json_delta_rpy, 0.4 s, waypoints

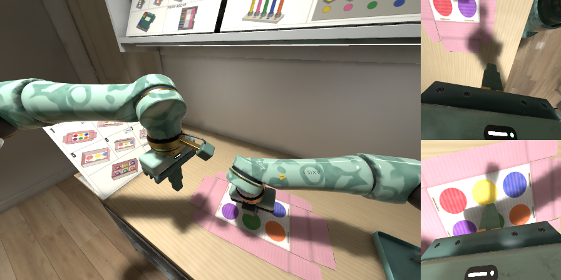R 496 -68 817, 24 -25 -94, -26 -95 18, 0. L 434 148 950, 1 -1 -100, -91 40 -1, 0. Base. Camera 224 18 1238, 82 17 -55, 21 -98 0

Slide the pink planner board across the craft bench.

{"right": {"position": {"x": 4.5, "y": -1.1, "z": 17.4}, "rotation": {"roll": 8.5, "pitch": 16.5, "yaw": 0.3}}, "left": {"position": {"x": -26.4, "y": -73.5, "z": -26.2}, "rotation": {"roll": 0.2, "pitch": 3.4, "yaw": -12.1}}, "base": {"forward": 0.0, "left": -0.1, "turn_left": 0.0}}
